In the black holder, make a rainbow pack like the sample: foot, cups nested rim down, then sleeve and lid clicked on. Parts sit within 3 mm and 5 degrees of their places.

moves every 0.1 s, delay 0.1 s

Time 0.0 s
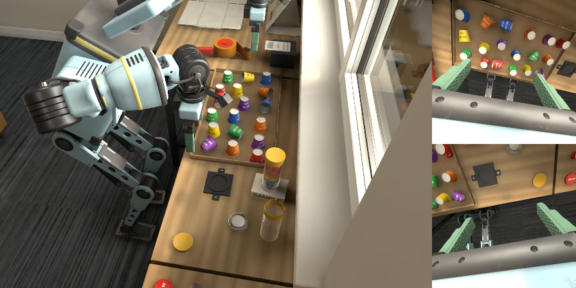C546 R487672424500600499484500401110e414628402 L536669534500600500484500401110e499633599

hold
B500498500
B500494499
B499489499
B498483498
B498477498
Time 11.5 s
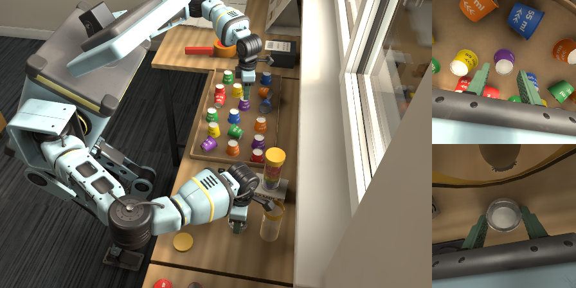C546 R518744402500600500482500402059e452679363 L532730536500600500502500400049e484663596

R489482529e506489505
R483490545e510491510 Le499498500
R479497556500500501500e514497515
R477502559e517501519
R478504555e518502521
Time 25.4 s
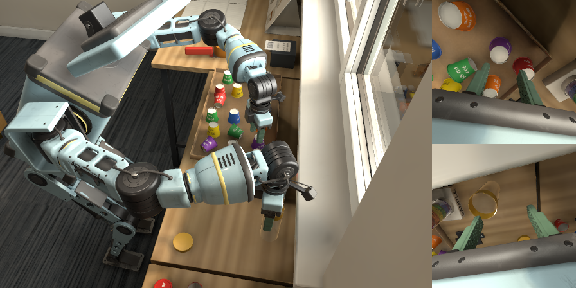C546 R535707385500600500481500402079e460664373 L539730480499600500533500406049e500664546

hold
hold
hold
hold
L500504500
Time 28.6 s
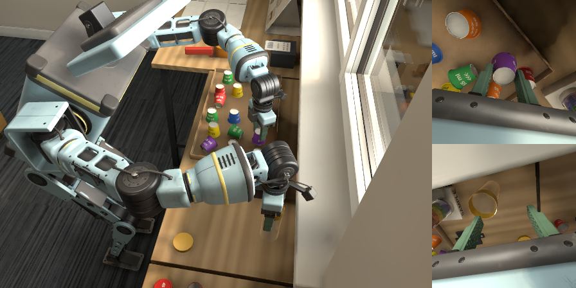C546 R535707385500600500481500402079e460664373 L539728480500600500535499406040e500661546

L470483466500508500500
L465490460500509501500
L462493456500510500500
L461493455500511500500e493493467
L461493456500511500500e491492464
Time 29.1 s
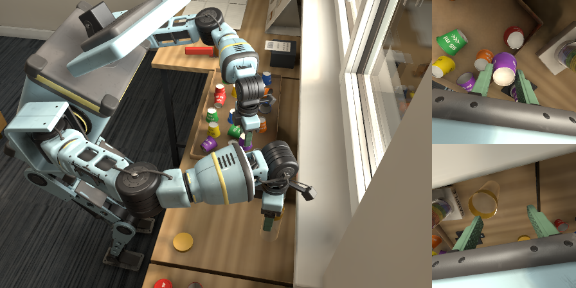C546 R535707385500600500481500402079e460664373 L521721460500600500519500402040e497656532

L462494457500510500500
L467499462500509500500
L473504469500507500500
L483509481500504501500
L492510491499502501500
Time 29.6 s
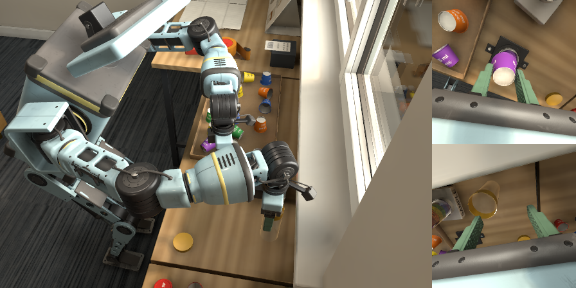C546 R535707385500600500481500402079e460664373 L504720441500600500503500400040e493657516

L498507498499501500500
hold
L500500500
hold
hold
L500504500
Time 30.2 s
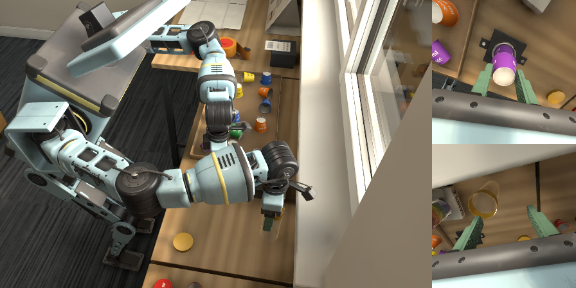C546 R535707385500600500481500402079e460664373 L503722440500600500502500400040e493658516

L500510500
L500518500e501507498
L500524500e501509498
L500524499
L500521500
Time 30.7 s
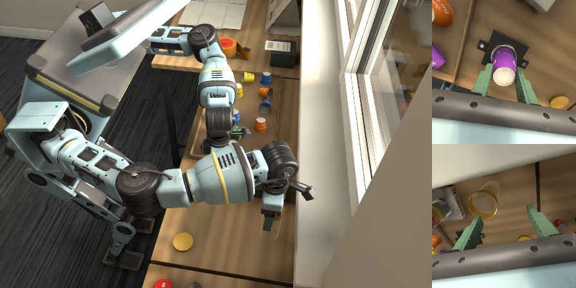C546 R535707385500600500481500402079e460663373 L503731440500600500502500400040e493662515

L501514500
L500508500500500500517
L500503500
hold
hold
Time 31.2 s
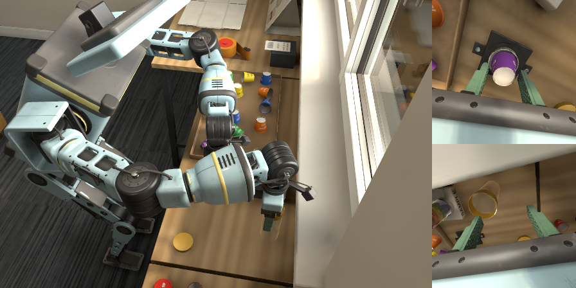C546 R535707385500600500481500402079e460664373 L503736439500600500502500400057e494665515

hold
hold
L500492500
L500483501
L499473503501498499500
L498468508502496497500e497475506
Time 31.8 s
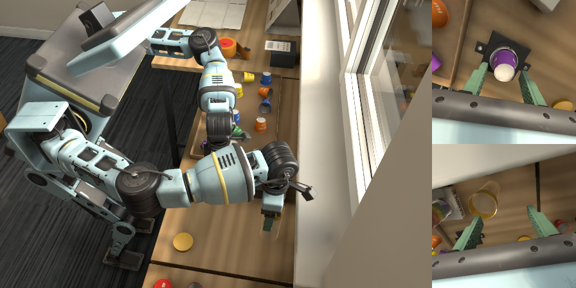C546 R535707385500600500481500402079e460664373 L503730440500600500503500400057e493661516

L497476521506490492500
L494490536509482487500
L492504550511475481500
L490512559512471477500e492471509
L490515560510471475500e489473501
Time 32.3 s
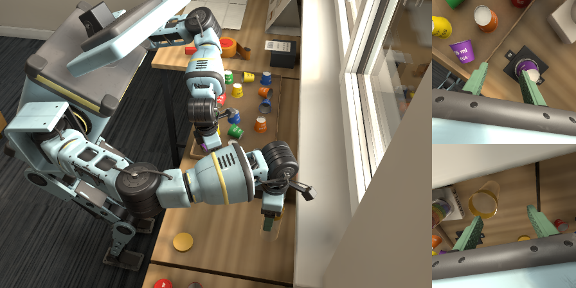C546 R535707385500600500481500402079e460664373 L500725458521596517533509406057e492649521

L490513555508474475500e488479494
L492510542506481480500
L495507527504488486500
L498503513502494493500
L499501504
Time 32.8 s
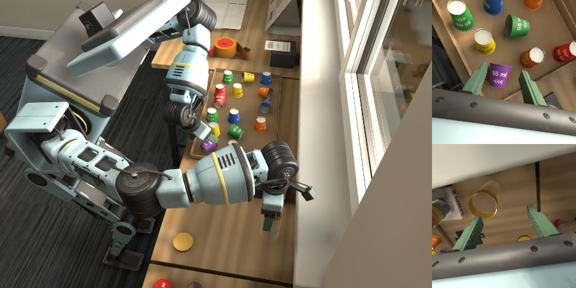C546 R535707385500600500481500402079e460664373 L496730480543581538567500425057e487639519

L500500500500499500500
L500500500
hold
L500501500
L500504500
L500509500
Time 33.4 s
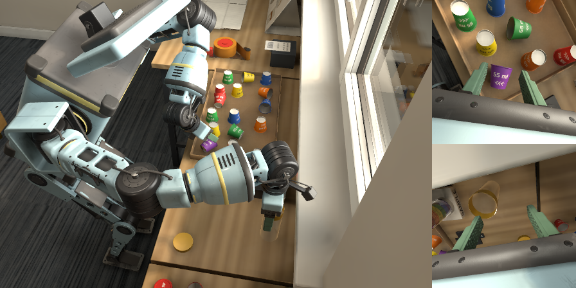C546 R535707385500600500481500402079e460664373 L496731481543581539567500426057e487640519

L499515500
L499520500
L500522500500499500500e507519496
L500522500e510525499
L500517500
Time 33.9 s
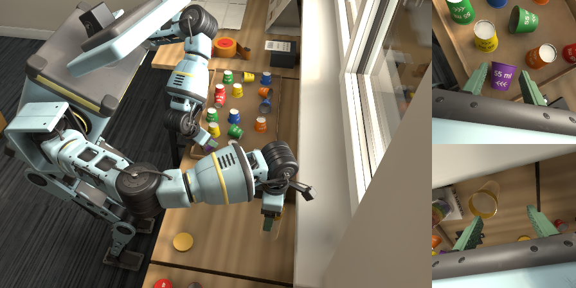C546 R535707385500600500481500402079e460664373 L496739481543581539568500426057e489646517

L499511500
L499505499
hold
hold
L501500501500500500489
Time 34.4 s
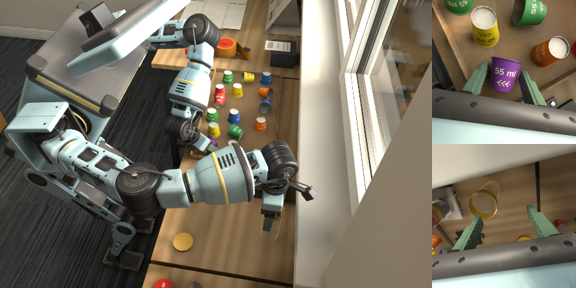C546 R535707385500600500481500402079e460664373 L495744480543581539568500427057e491651516

hold
L500500500
hold
hold
hold
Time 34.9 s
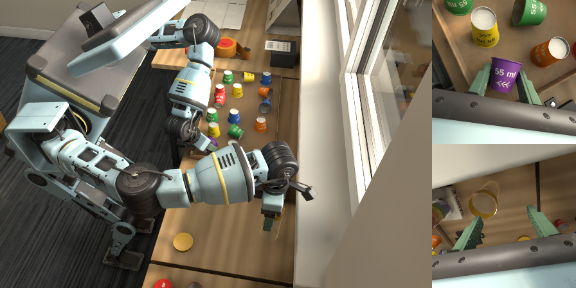C546 R535707385500600500481500402079e460664373 L496744481543581539568500427046e491651516

hold
L500500500500500500497
hold
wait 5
L500493500
L500485500499500501500
